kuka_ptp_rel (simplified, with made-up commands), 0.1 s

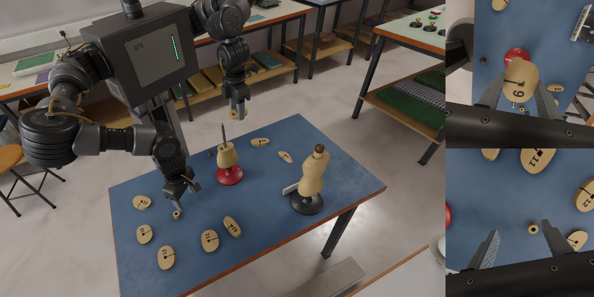R joints 96 31 -120 109 -63 -3 -35, 480 -239 122, 0 0 -100, 34 -94 0, 67. L joints 118 8 -109 107 -68 22 78, 468 58 310, 0 -1 -100, 94 -35 0, 47. Torso joints 767. Base. Camera 947 -413 809, -55 44 -71, 70 70 -11

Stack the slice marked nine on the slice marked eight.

L: PTP_REL {A1 0.06, A2 -0.41, A3 0.24, A4 -0.09, A5 -0.05, A6 0.12, A7 0.38}
L: GRIP(42.8)
